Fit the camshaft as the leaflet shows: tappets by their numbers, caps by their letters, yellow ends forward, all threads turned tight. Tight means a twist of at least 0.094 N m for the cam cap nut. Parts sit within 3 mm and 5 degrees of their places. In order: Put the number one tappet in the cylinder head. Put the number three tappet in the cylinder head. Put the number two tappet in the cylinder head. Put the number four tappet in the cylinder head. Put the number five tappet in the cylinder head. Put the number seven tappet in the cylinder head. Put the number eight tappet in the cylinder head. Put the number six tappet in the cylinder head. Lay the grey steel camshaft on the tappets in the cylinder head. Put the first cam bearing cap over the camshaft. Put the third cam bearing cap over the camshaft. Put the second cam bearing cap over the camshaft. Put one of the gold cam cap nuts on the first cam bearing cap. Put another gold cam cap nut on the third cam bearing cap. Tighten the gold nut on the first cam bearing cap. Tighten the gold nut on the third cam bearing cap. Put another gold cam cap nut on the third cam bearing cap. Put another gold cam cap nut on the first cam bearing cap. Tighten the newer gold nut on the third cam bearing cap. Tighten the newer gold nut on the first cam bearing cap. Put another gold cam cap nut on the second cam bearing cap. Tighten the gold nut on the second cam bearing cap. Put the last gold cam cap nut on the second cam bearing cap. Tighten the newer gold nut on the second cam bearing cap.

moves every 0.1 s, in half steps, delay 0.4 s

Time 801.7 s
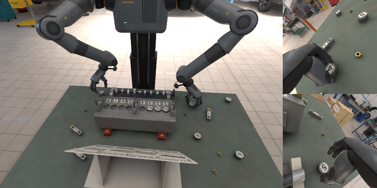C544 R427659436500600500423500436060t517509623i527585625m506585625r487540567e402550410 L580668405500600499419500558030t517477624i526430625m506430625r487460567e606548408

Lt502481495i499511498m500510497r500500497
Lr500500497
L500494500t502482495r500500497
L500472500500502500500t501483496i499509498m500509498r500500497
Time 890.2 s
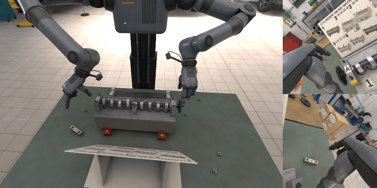C544 R420621369492599511416499446070t517487622i529605624m506543575r487540566e386522420 L549615370500600500498500600070t517513622i529395624m506456574r487460567e624551442

R485594494490576501500
R490582497490564501500
R494562499493550500500
R496544500495536501500
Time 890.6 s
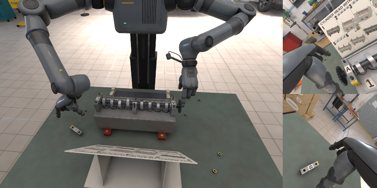C544 R409640363500600507400499509070t517487622i529605624m506543575r487540566e393538413 L549615370500600500498500600070t517513622i529395624m506456574r487460567e624551442

R497524501497518501500
hold
hold
R498498499499500502500
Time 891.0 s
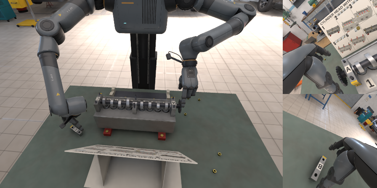C544 R407659362501600501417500556070t517487622i529605624m506543575r487540566e403555410 L549615370500600500498500600070t517513622i529395624m506456574r487460567e624551442

hold
hold
hold
Lm500500502
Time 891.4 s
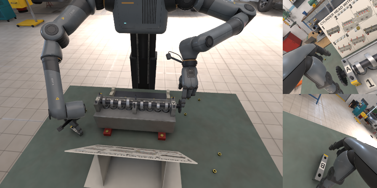C544 R406662362500600500422500562070t517487622i529605624m506543575r487540566e405558409 L549615370500600500498500600070t517513622i529395624m506456574r487460567e624551442

Li500499500m500498516
Lm500483537
Lm500452545
Li500499500m500442532
Lm500460512
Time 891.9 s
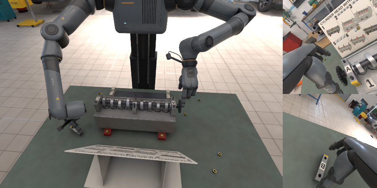C544 R406662361500600500422500562070t517487622i529605624m506543575r487540566e405558409 L549615370500600500498500600070t517513622i529395624m506456579r487460567e624551442

Lm500479500
Lm500491499
hold
hold
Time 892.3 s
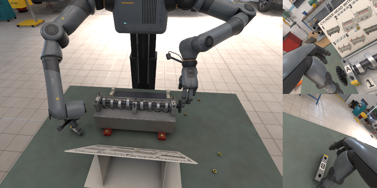C544 R406662361500600500422500562070t517487622i529605624m506543575r487540566e405558409 L549615370500600500498500600096t517513622i529394623m506406625r487460567e624551442

hold
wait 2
R502518501500502500500 L513494482500494500500t500497501i500503501m500504500
R503536502 L530490462500488500500t500492502i499509501m500509500
R503540502 L548504438500484500500t500489501i499511500m500512500
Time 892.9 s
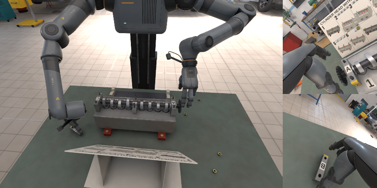C544 R406662361500600500422500562070t517487622i529605624m506543575r487540566e405558409 L549615370500600500498500600096t517513622i529395624m506393624r487460567e624551442

R500532500500500500500 L560524419500482500500t500489500i499510499m500512500
R500518500 L557544411500480500500t500489500i499509499m500512500e479546476
L550558408500478500500t500488500i499512500m500512500
R500500500 L543570412500476500500t500487500i499513500m500512500
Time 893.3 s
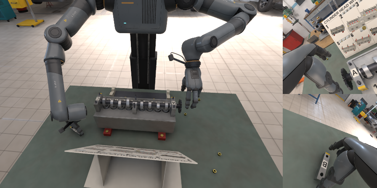C544 R407667362500600500423500563070t517487622i529605624m506543575r487540566e408560409 L553614365500600500492500600090t517507623i528402626m506399624r487460567e624550442

L539576414498478499500t500489500i499513500m500512500
L536580416498478499500t500489500i499512500m500512500
L531582416498478499500t500490500i499510500m500512500
L531586416498478499500t500491500i500504500m500505500e434550447
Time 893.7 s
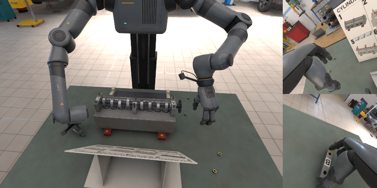C544 R407670362500600500423500563070t517487622i529605624m506543575r487540566e411564409 L566625345500600501476499597061t517493624i527416625m506415624r487460567e619558436

L529586420498478499500t500497500i500503500m500505500e432534439
L526580429497478498500t500497500m500502500e438508428
L523570437497482498500t500499500i500501500m500501500e440490425
L519554453498486499500t500491498i500504499m500504499r500500498e446488438
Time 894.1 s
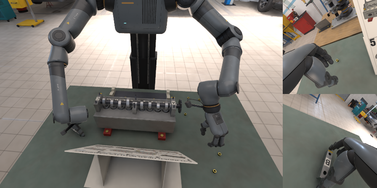C544 R407670362500600500423500563070t517487622i529605624m506543575r487540566e411563409 L574645324500600501458499591031t517478624i526431625m506430625r487460567e605572422

L511540469498490499500t500499500i500501500m500501500r500499500e454492456
L506522485t500494499i500503500m500503499r500500499e474498478
L502504497497498501500t500502501i500498501m500498501r500500501e492498493
hold
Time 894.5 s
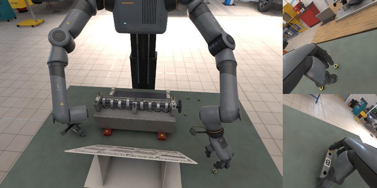C544 R407670362500600500423500563070t517487622i529605624m506543575r487540566e411563409 L579660311500600501447499585027t517476624i525432625m506432625r487460567e594573410

L502500501498500499500i500498500
L500502500
hold
hold
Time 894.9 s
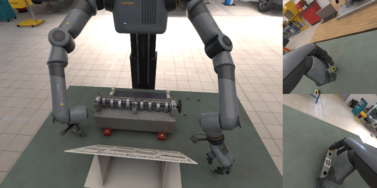C544 R407670362500600500423500563070t517487622i529605624m506543575r487540566e411563409 L580663309499600500443500582023t517473623i525433625m506433625r487460566e588572404

hold
hold
R500498500t500509502i500498501
R498498499500502500500t500512502i499492501
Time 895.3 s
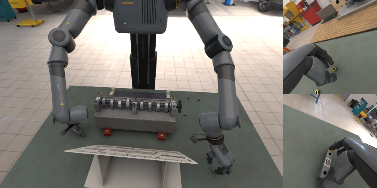C544 R407670362500600500423500563070t517487622i529605624m506543575r487540566e411563409 L580664309500600500444500583025t517474624i525432625m506432625r487460567e588572404

R499500497i499489501
R501502498t500506500i500495500
Rt500504500i500499500
Rt500511501i499490501m500500499r500500499
Rt500521501i498478501m500500497r500500497
Rt501525501i498473501
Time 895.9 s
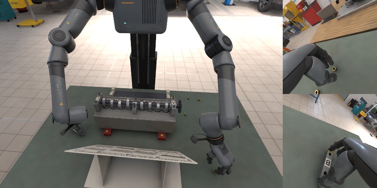C544 R407670361500600500423500564055t517498624i528596625m506543575r487540566e411564409 L580664309500600500444500583025t517474624i525432625m506432625r487460567e588572404

Rt502523501i498476501m500500497r500500497
Rt503523500i498476500m500500497r500500497
Rt504527499i498473499m500500497r500500497
Rt504531498i497469498m500500497r500500497
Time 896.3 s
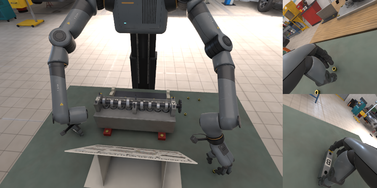C544 R407670361500600500423500564052t516500624i528595625m506544574r487540565e411564409 L580664309500600500444500583025t517474624i525432625m506432625r487460567e588572404

Rt505531498m500500497r500500497
R499496502t505529499i498471499m500500497
R499476502500502500500t505527499i498473499m500500497r500501498
R500450500500508500500t505525499i498475499m500500497
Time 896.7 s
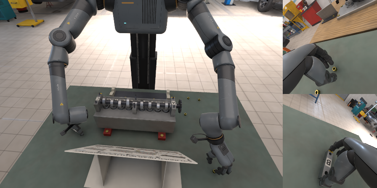C544 R407670361500600500423500564051t515501624i528594626m506544570r487541561e411564409 L580664309500600500444500583025t517474624i525432625m506432625r487460567e588572404

R504420500500516500500t504525500m500501498r500501499
R508398502501524498500t504524500i498477500m500501498r500501499
R516388505501530498500t503522500i498479500r500501499
R526386506500532500500t503520500i498481500r500501499
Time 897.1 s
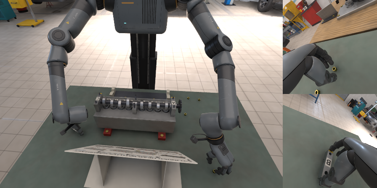C544 R407666362500600500424500565051t516501624i528594625m506544566r487541558e408560409 L580664309500600500444500583025t517474624i525432625m506432625r487460567e588572404

R542388508500530500500t503519501
R557396510503530499500t503517501i498482501
R573410513503532499500t503515501i498484501
R589424515501532498500i498485501
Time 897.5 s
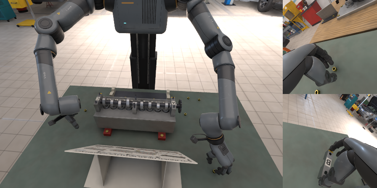C544 R409645362500600499437501578052t516501624i528594625m506545563r486542557e398548410 L580664309500600500444500583025t517474624i525432625m506432625r487460567e588572404

R603444519501532498500t502517501i498483501e518486481
R612464520501532498500i498482501e531488472
R616478520501532498500t501518501e534502474
R618488521501532498500t502519501i498481501
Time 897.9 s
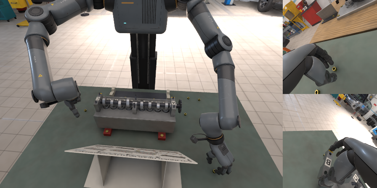C544 R421625364500600499454500589053t517500624i528594625m506545563r486543556e396542410 L580664309500600500444500583025t517474624i525432625m506432625r487460567e588572404

R619494522503530499500t502520500i498480500
R619496522501530498500t503521500i498478500
R617498523501532498500t503522500i498477500
R615498522501530498500t503522500i498479500
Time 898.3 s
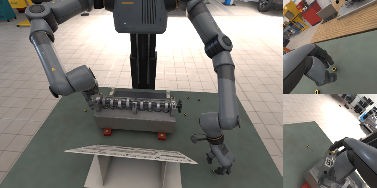C544 R444616368500600499477501597053t517500624i528594625m506545563r486543556e402541406 L580664309500600500444500583025t517474624i525432625m506432625r487460567e588572404

R605500518499528497500t503521500i498480500
R590504516498524499500t503520500
R566512514500518500500t502519501i498481501
R542518508499512497500t502518501i498482501
